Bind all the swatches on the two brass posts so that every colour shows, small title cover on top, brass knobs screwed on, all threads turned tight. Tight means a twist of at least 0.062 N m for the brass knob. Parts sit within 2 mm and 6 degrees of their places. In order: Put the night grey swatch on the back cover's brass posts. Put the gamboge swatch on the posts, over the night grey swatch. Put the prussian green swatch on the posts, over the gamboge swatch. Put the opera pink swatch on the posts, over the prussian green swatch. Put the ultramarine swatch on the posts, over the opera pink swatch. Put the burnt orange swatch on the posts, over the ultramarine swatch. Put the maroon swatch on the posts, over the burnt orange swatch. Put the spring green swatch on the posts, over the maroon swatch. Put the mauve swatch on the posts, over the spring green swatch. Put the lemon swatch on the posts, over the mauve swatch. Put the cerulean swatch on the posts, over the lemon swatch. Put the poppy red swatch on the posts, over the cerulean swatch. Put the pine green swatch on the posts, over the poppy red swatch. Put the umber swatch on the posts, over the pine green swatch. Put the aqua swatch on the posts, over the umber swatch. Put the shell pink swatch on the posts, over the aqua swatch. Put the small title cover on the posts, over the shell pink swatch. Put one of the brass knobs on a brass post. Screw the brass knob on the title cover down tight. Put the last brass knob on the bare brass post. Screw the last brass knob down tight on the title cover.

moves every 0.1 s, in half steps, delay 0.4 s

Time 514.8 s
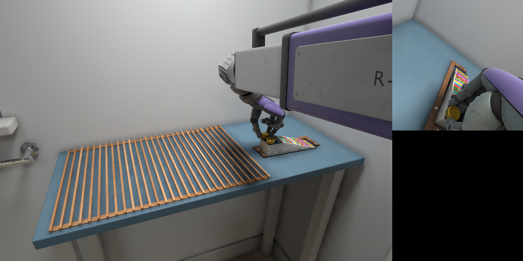C526 R549582411500600501599500516016t514531622i524563623m507563622r492529564l483531557e527527379

R500500500500528500500
R500500498500532500500
R502500500500532500500
R502500500500526502500
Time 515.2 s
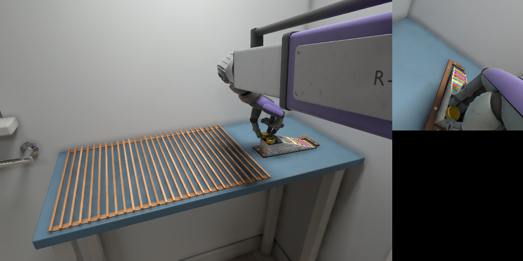C526 R549582411500600500600500509016t514531622i524563623m507563622r492529564l483531557e526527381

hold
R502500498500506500500
Rt504515495i498491498
hold
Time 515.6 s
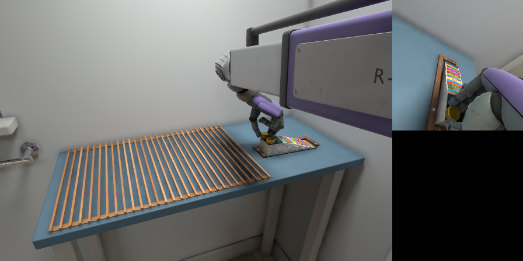C526 R549582411500600500600500491016t514531622i524563623m507563622r492529564l483531557e526527385

hold
Rt502508498i499495499m500497499r500500499
Rt499500500i501500500m500501500r500500499
Rt499500500r499500500
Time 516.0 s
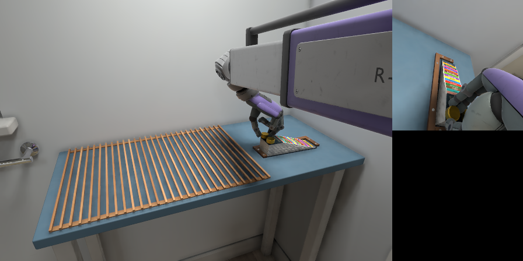C526 R549582411500600500599500487016t514531622i524563623m507563622r492529564l483531557e526527387

Rt500499500i500501500m500501500r499500500
Rm500501500r500500499
Rt500499500i499502500m500502500r500500499
Rt500498500i500503500m500503500
Rt500498499m500502500
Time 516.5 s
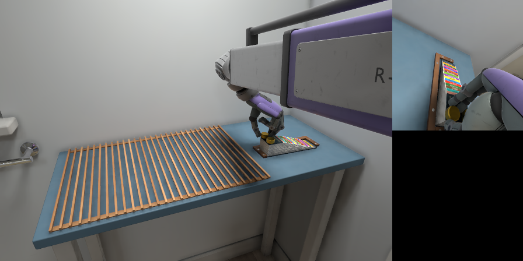C526 R549582411500600500599500487019t514529622i525564623m507564622r492529565l483531557e526527387

Rr500500501l500500501
Rt501500500i500501500m500501500r500501507l500499505
Rr500501506l500500509
R500496500l500500506
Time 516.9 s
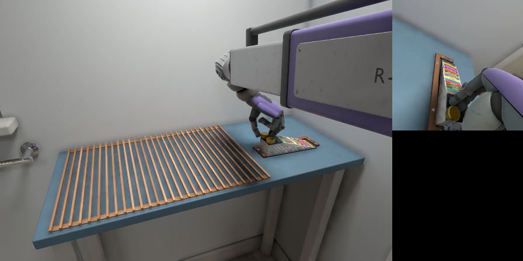C526 R549582411500600500599500487023t514528622i524566623m507566622r492529565l483531557e526527387

R500494500r499501503l500500505
R502490500r499501503l500500505
R502486498r499501503
R502482498r500501503
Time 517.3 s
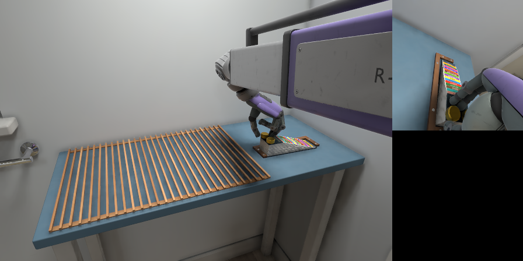C526 R549582411500600500599500487025t515527622i524568623m507567622r492530571l483531563e526527387

R500480498r500501503l500501502
R500482498
R502486500r500500501l500501502
R502492500
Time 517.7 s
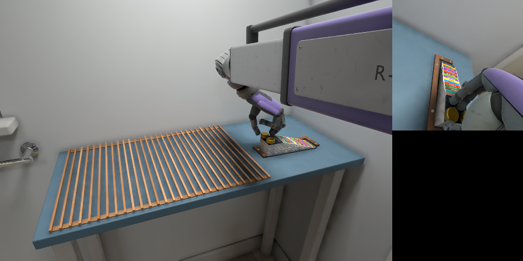C526 R549581411500600500599500487025t515527622i524568623m507568622r491531575l482530568e526526387

Rl500501502
hold
hold
R500498498500474500500
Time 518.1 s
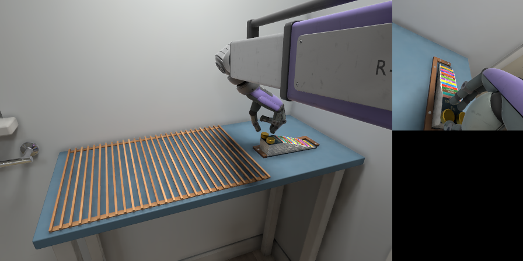C526 R549578412500600500599500487025t515527622i524568623m507568622r491531578l482531570e526523387

R500496498500444500500
R501496496500412500500
R501496496500394500500
R503496496500384500500
R502496498502386500500
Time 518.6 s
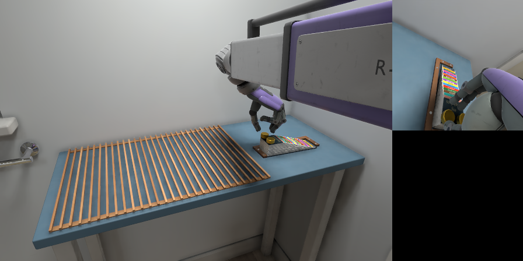C526 R549578412500600500600500503025t515527622i524568623m507568622r491531578l482532571e526523383

R504498499502400500500
R502502498502424500500
R502506498502454500500
R502510498
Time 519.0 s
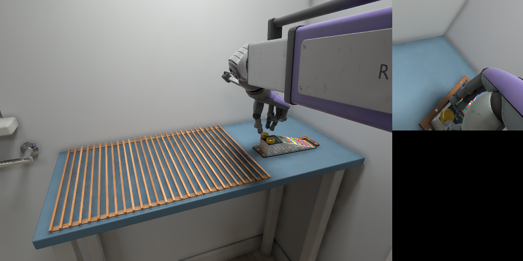C526 R549577411500600499572501569025t515527622i524568623m507568622r491531578l482532571e535522366

R500514498
R500516500
R500514500
R502512498
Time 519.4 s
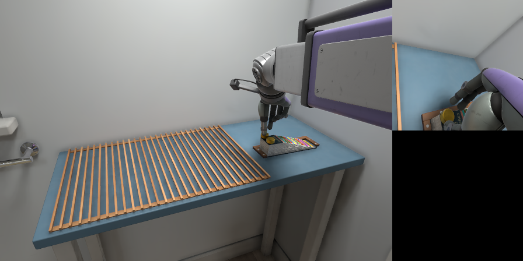C526 R549579411501600500543500590025t515527622i524568623m507568622r491531578l482532571e543523360

hold
hold
R500498500
hold
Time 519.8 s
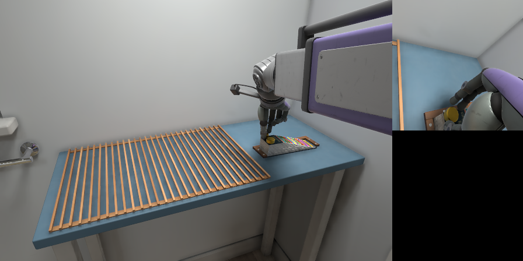C526 R549582411500600500543500590025t515527622i524568623m507568622r491531578l482532571e543526360

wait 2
Rt500502500i500498500m500499500
Rt500505500i500495500m500496500
Ri500495499
Rt500499500i500494499m500496500
Rt500499500i499500500m500496500
Rt501505499i499500500m500499500l501500500
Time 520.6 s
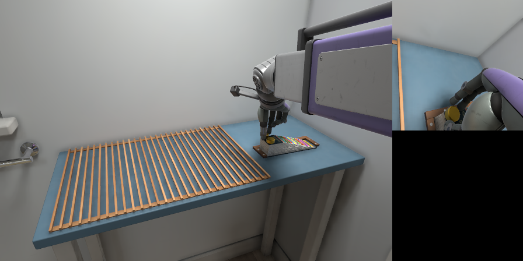C526 R549582411500600500543500590022t515529622i524566623m507566622r491531578l482532571e543526360

Rt501511497i499497499m499497498r500499497l501500498
Rt501513496i499495499m499496498r500499496l502499496
Rt501511497r500499496
Ri499495499m500495498r500499496l502499496
Rr500499496l502499496
Rr500499496l501499496
Ri500495499r500499496l501499496
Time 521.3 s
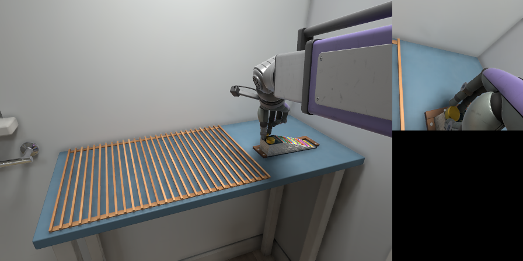C526 R549582411500600500543500590017t515531622i523563623m506563622r492531576l482531568e543526360

Rt501511497r500499496
R502500498500504500500r500499496l501500498
R502500500500514500500r500499496l500501498
R500500500500526500500
R500500500500536500500t501512496i499494499r500500496l500501499
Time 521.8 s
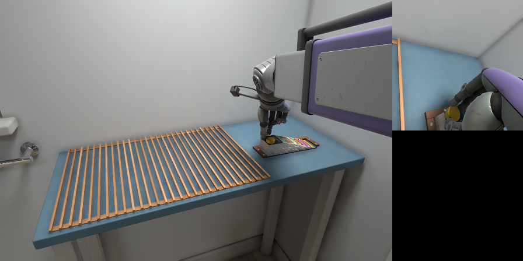C526 R549582411500600500543500590017t515531622i524563623m506563622r492529571l484530561e543526360

R500500500500542500500t502513495m500495498l500501499
R500500500500546500500t502515495i499493498m500493498r500500497l500501499
R500500500500544500500t503515495
R502500500500536500500r500501498
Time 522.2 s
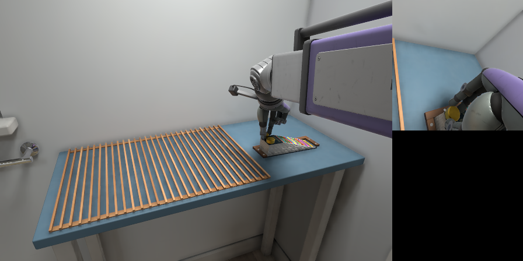C526 R549582411500600500551500586017t514531622i524563623m506563622r492528567l483530559e541526361

R502500500500524500500t505514495l501500500
R502500498500512500500
hold
hold
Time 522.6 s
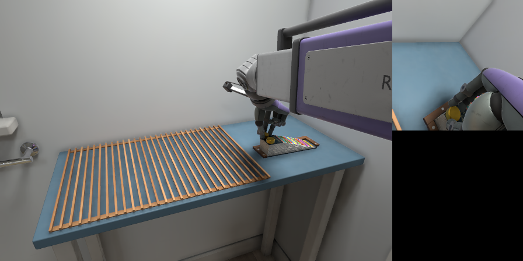C526 R549582411500600500573500568016t512531622i524562623m506563623r492528565l483531557e535526366

Rt506515495
R500500500500504500500
R500500500500516500500
R500500500500528500500
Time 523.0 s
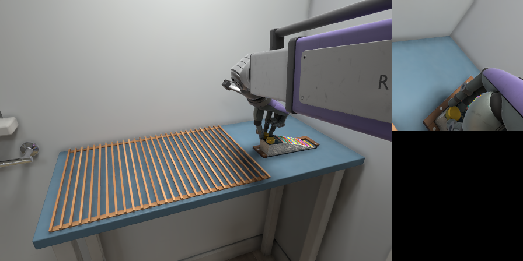C526 R549582411500600500580500560016t512531621i525562622m506563623r492529564l483531556e533527368

R502500500500536500500
R502500500500538500500t507515495i498493498
R500500500500526500500
hold
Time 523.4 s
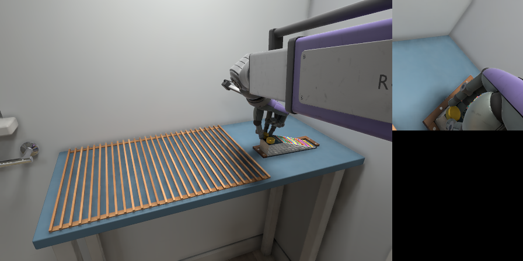C526 R549582411500600500582499557016t513531622i525562622m506563623r492529564l483531556e532527368

hold
hold
Rt503511497i499495499m499494498
Rt501504499i499498500m500498499
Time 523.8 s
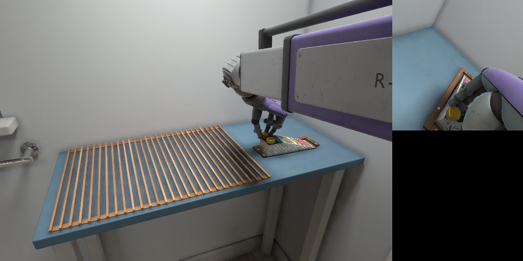C526 R549582412501600500593499537016t512531622i524562622m507563623r492529564l483531556e529527373

Rt499500500i500501500m500501500r500500501
Rt500499500r500500501
Rm500501500r500500499
R502498498t500499500i500501500r500500499
Rt500497500i500502500m500502500
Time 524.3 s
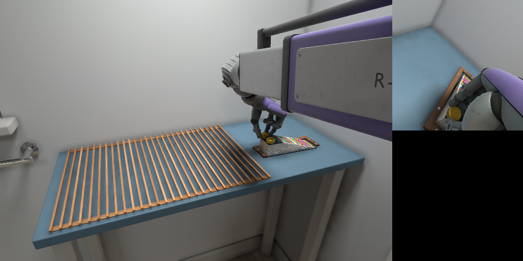C526 R548582412501600500593499537018t515531622i524563623m506565623r493529564l483531556e529527374

Ri500503500
Ri500502500m500502500r500500501l500500501
Rr499500503l499500502
Ri500501500r499501509l499500508
Rl500499508
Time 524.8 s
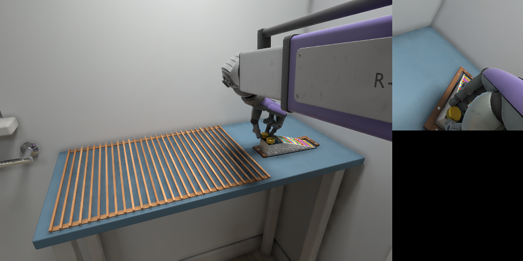C526 R549582412501600500593499536021t515529622i524564623m506566623r493529565l483531557e529527374

R502496498i499501500r499502508l500501509
R502492498500500502500r500501503l500501504
R502488498r500501503l500501502
R502484498l500501502
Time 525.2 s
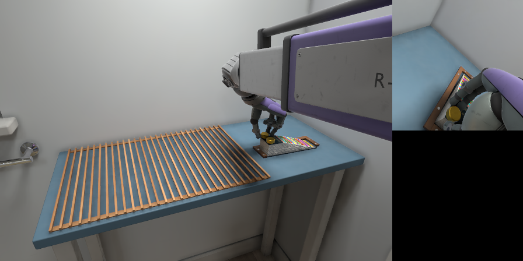C526 R549582412501600500593499536025t515527622i524566623m506568623r492529569l482531560e529527374

R502482498
R500482498r500500501l500501503
R500486498
R500490498
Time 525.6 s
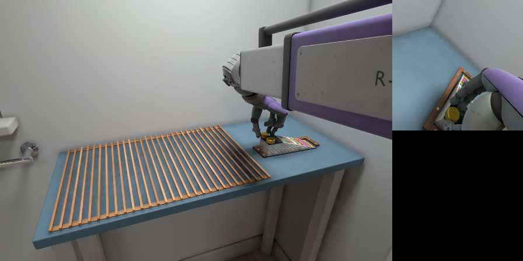C526 R549581412500600500593500537025t515527622i523567623m506568623r492531576l482531567e529525374

hold
hold
hold
R502498500500478500500
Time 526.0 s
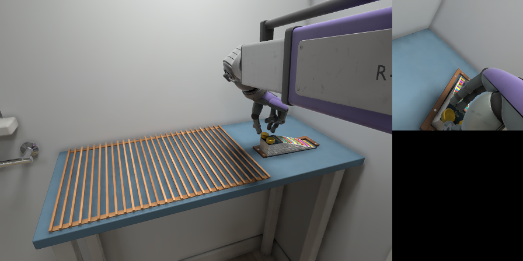C526 R549578411500600500593500536025t515527622i523567623m506568623r492531578l482532570e529523373

R502496498500454500500
R503496496500430500500
R502498498500418500500
R502500498502422500500
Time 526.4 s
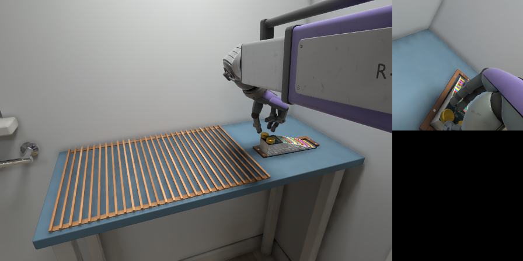C526 R549578411500600500593500537025t515527622i523567623m506568623r492531578l482532570e529523373

R502500498502438500500
R500504498502464500500
R500510498
R500514498
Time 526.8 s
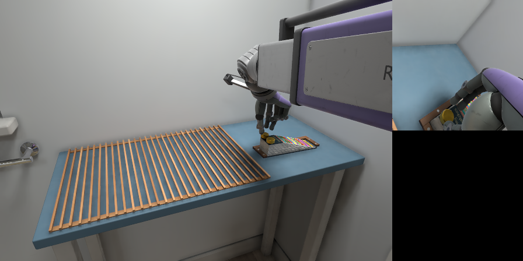C526 R549577411500600499561500579025t515527622i523567623m506568623r492531578l482532570e538522363

R502514498
R502514500
R502512500
R500508498
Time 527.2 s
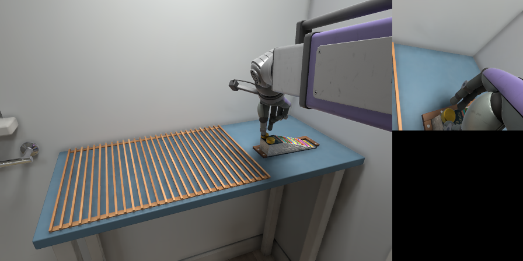C526 R549579411500600500548500588025t515527622i523567623m506568623r492531578l482532570e542523361

R500502498
hold
hold
Rt500504500i500499501m500496500
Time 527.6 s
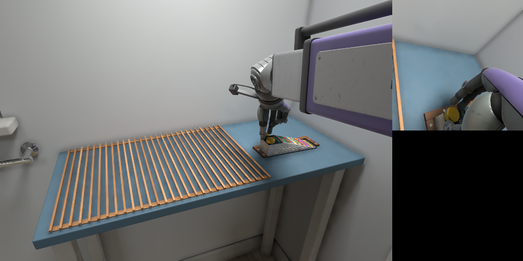C526 R549582411500600500548500588025t515527622i523567623m506568623r492531578l482532570e542526361

Rt500505500i500496500m500494500
Rt500505500
Rt500500499i500494499m500495500
Rt501509497m500495498r500500498
Rt502519493i499492498m499491496r500499496l501499497
Rt503526489i498488497m499488494l501499496
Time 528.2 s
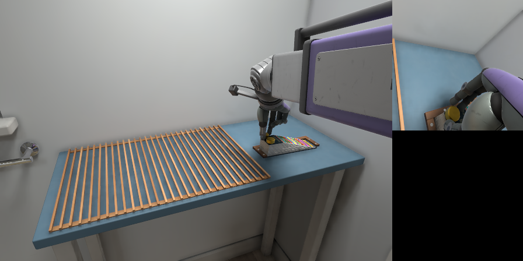C526 R549582411500600500548500588020t515529622i523565623m506564623r492531578l482532570e542526361

Rr500499496l502499496
Ri498488497m500488494r500499496l502500496
Rr500499496l501500496
Rr500499496l501499496
Rr500499496l500499496
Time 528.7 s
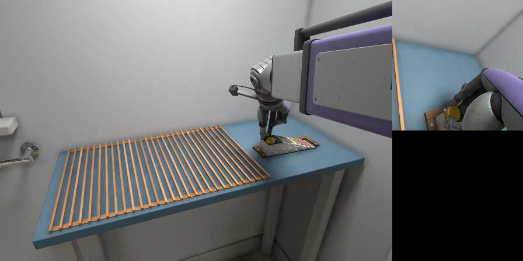C526 R549582411500600500548500588015t515532621i524563623m506562623r492530575l483531567e542526361

Rt502521492i498489497m499489495r500499496l500500496
Rt501517494i499492498m499491496r500499496
R500500500500512500500r500499496l500500498
R500500500500526500500r500500496
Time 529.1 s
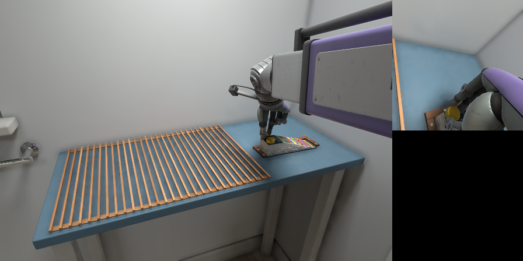C526 R549582411500600500548500588015t515532621i524563623m506562623r492529570l484530561e542526361

R500500500500534500500m500492497
R500500500500532500500t503520493i498491498m500490496
R500500500500526500500t505522491i498490497m500489495r500501498l501501500
R502500500500520500500t506524490i498488496m500487494
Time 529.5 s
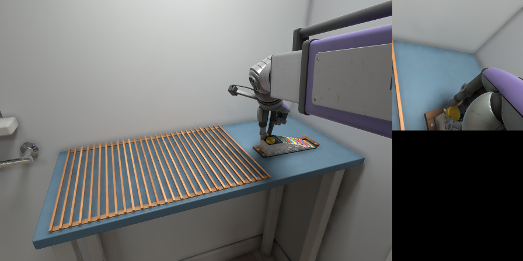C526 R549582411500600500552500585016t514531621i524562623m505562623r492528566l483531558e541526361

R502500498500514500500t507524490i498489497
R502500498500508500500
R502500498500506500500t508524490
hold
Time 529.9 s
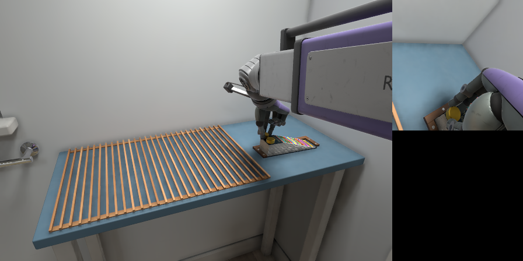C526 R548582412500600500568500573015t512532621i524561623m506563623r492529565l483531557e537526364

hold
hold
Rt505512496i498494498m500493497
Rt499500500i500499500m500501500r500500501
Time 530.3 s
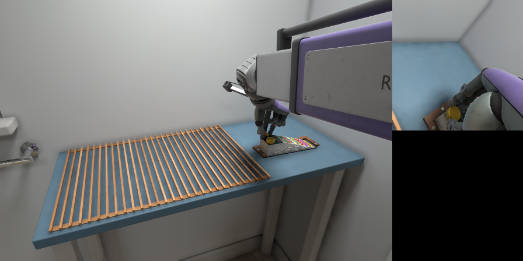C526 R549582411500600500572500569015t512532621i524561623m506563623r492529564l483531556e535526365

Rt500499500i500501500r500500501
Rr500500499
R500500500t501500500i500501500m500501500r500500499
Rt501499500
Rt501497500i500505500m500504500
Rt501497500i500503500m500503500
Rr500500501l500500501
Rt501499500r499501506l500499505
Rt502500500i499501500r499501507l499500509
Rr499501504l499500506
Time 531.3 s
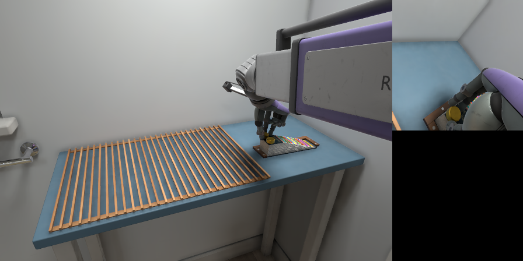C526 R549582412500600500572500569021t512529622i525565623m506566623r493529565l484531557e535527365

Rr500501503
Rt501500500r500501503l500500505
hold
Rr500501503
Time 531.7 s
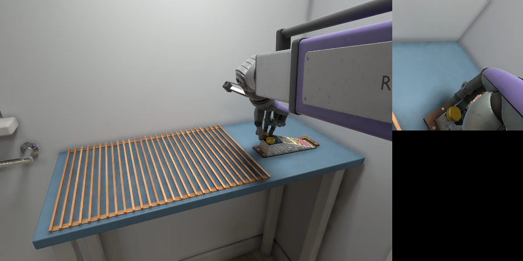C526 R549582412500600500572500569025t513527622i524567623m506568623r492529570l483531561e535527365

R502494498r500501503l500501502
R502488498l500501502
R502482498l500501502
R502480498l500501502
R502480498
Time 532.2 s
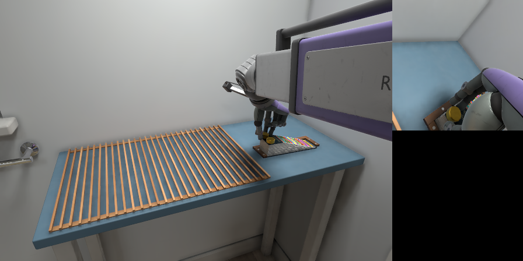C526 R549582412500600500572500569026t515527622i524567623m506568623r492531576l482531568e535526365

R502484498
R500490498
hold
hold
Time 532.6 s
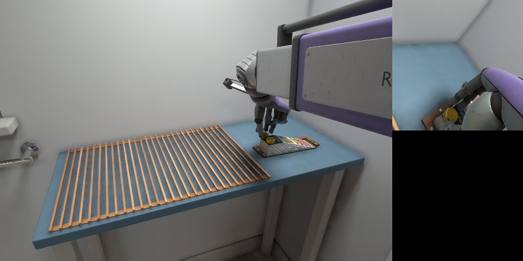C526 R549580411500600500572500569026t515527622i524567623m506568623r492532578l482532570e535524365

hold
R502484498t500497501i500504500m500504500
R507466497500498500500t500493501i500508500m500507500
R519446493500496500500t500490500i500510500m500510500
